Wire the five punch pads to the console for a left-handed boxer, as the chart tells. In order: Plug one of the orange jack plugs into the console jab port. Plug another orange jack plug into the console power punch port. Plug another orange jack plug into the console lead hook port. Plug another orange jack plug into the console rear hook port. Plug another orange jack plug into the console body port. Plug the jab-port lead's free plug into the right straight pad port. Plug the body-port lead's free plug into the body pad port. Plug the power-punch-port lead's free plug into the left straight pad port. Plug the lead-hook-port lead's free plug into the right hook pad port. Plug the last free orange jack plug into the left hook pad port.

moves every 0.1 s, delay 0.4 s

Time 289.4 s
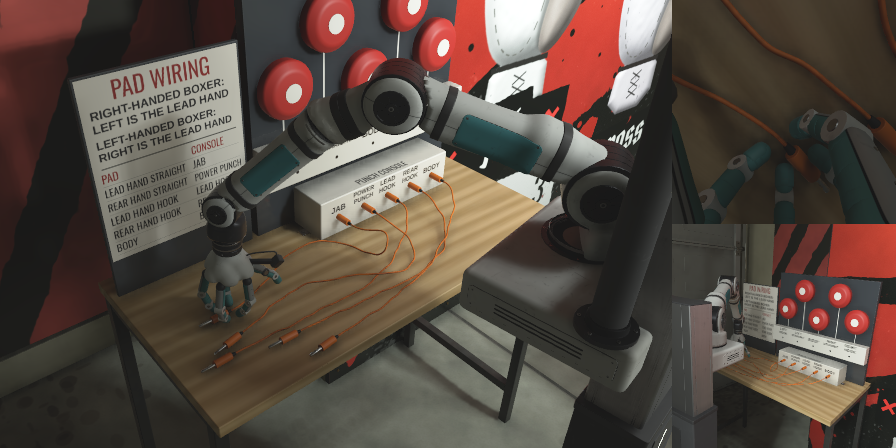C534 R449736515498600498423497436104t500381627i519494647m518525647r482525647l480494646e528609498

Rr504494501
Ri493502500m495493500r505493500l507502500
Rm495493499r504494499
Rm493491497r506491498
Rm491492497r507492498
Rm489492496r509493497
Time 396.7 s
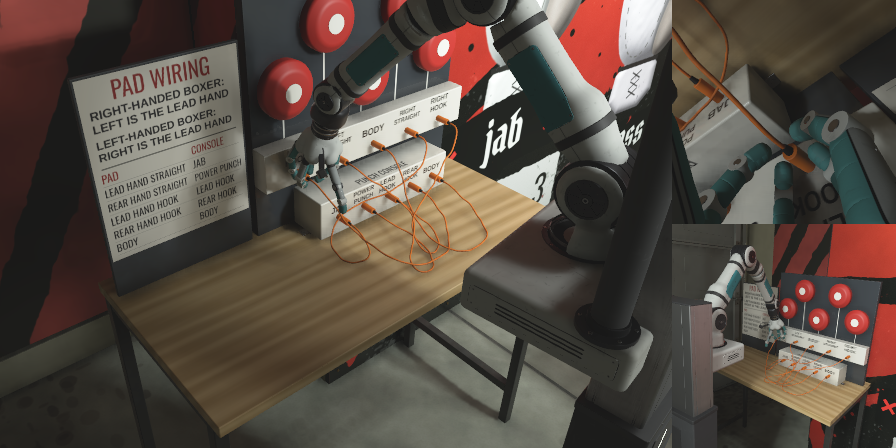C534 R489695580478594526440466573105t500381627i520495646m518525649r481526649l480495647e564571515

hold
R504489497
R508480492
R517475480499500500500
R526476469498500500500
R533480461497500499500
R537486456496500499500
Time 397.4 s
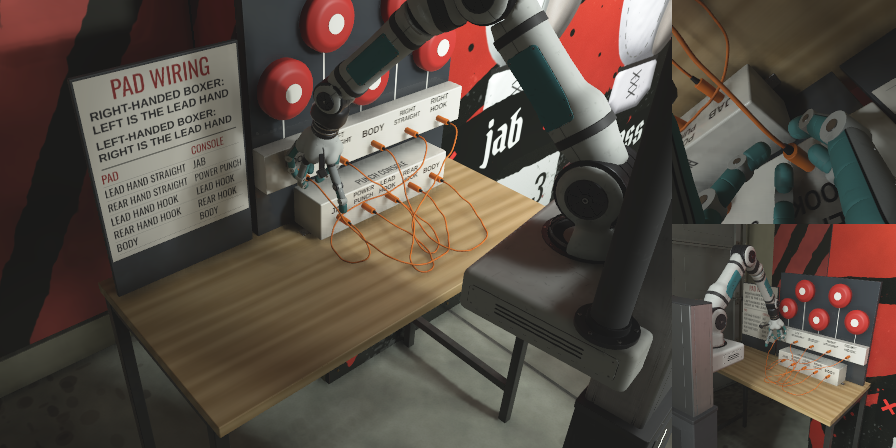C534 R490692580478594526440466573104t500381627i519494647m518525647r482524647l480494647e567568513

R538488454496500499500
R539488455496500498500
R536489458496500498500
R531490462497500499500
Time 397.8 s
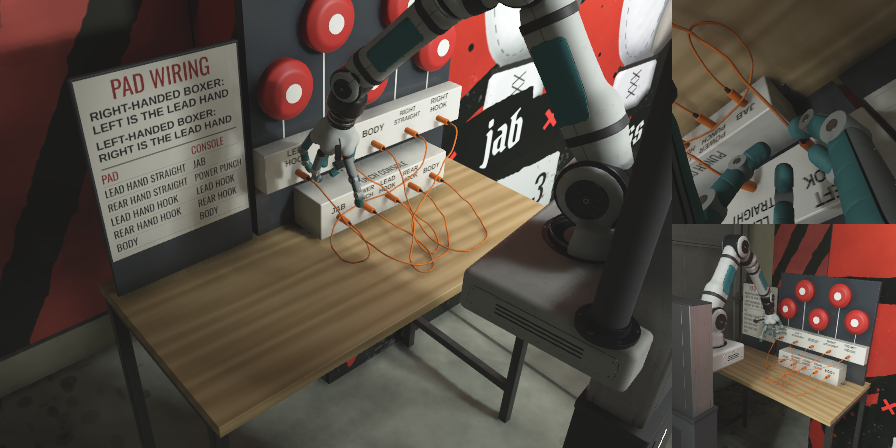C534 R504683563478595523440469574104t500381627i519494647m518525647r482525647l480494647e580558501

R524492472497500499500
R517495481
R508498491
hold
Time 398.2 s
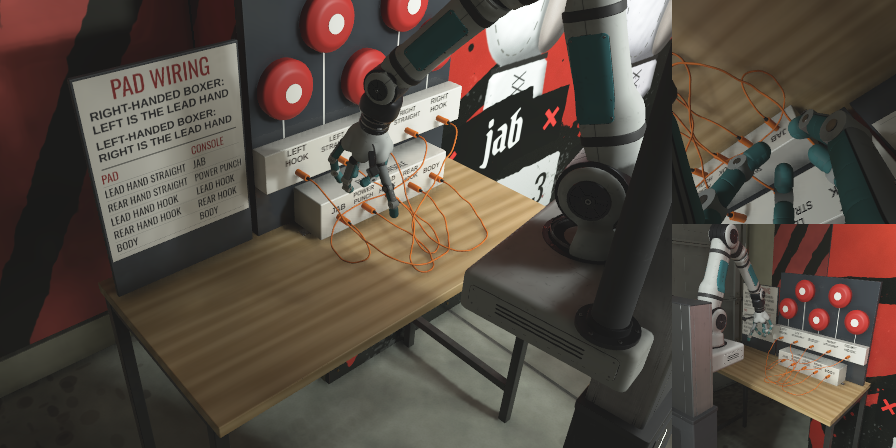C534 R518679546480596519440473575104t500381627i519494647m518525647r482525647l480494647e595551489

R501499501
hold
hold
hold
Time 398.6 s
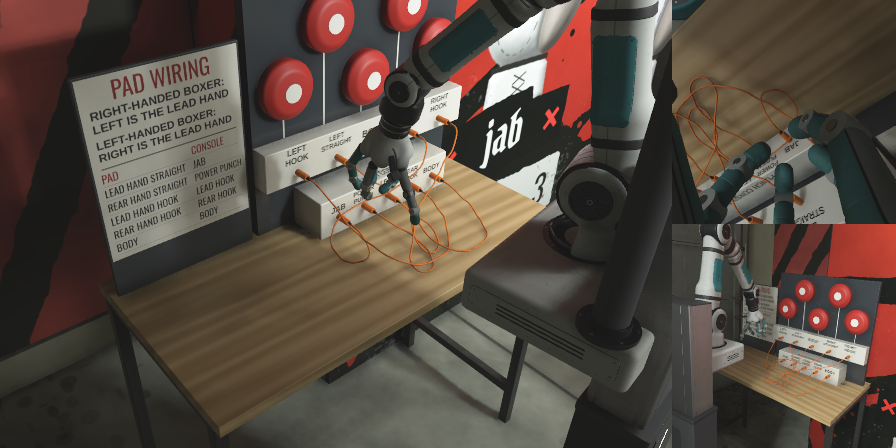C534 R523677539481597517440475576104t500381627i519494647m518525647r482525647l480494647e600550485

hold
R500499500
hold
hold
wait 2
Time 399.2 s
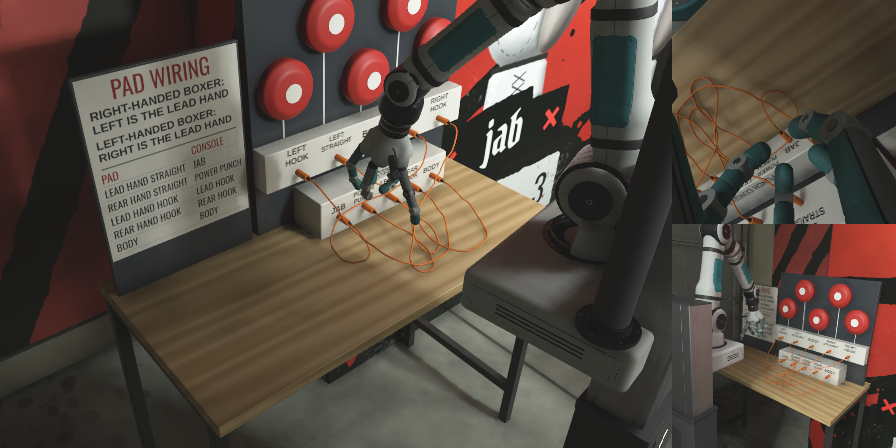C534 R523677539481597517440475576104t500381627i519494647m518525647r482525647l480494647e599550485

hold
hold
hold
hold
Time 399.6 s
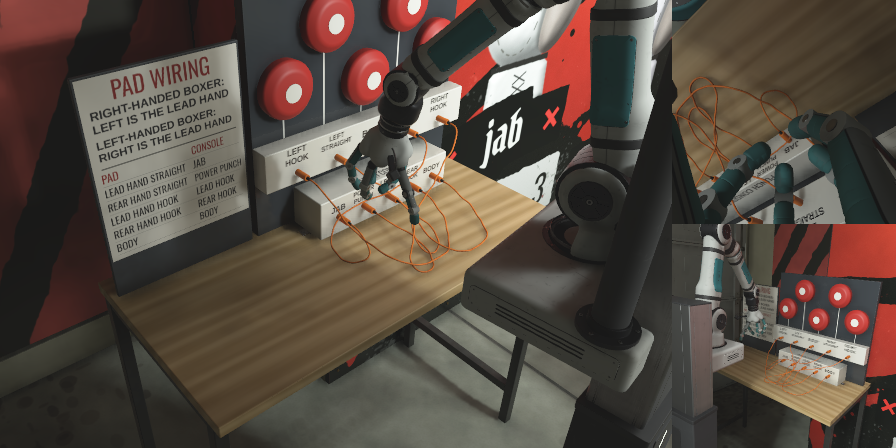C534 R523677539481597517440475576104t500381627i519494647m518525647r482525647l480494647e599550485

hold
hold
hold
hold
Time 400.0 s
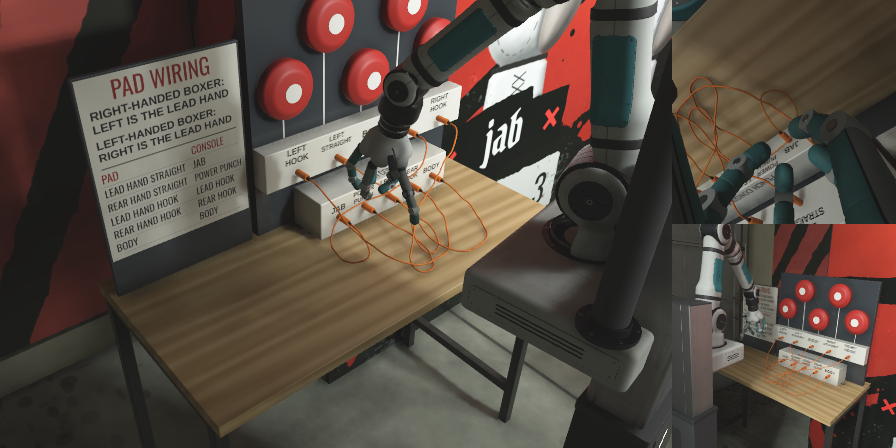C534 R523677539481597517440475576104t500381627i519494647m518525647r482525647l480494647e599550485

done
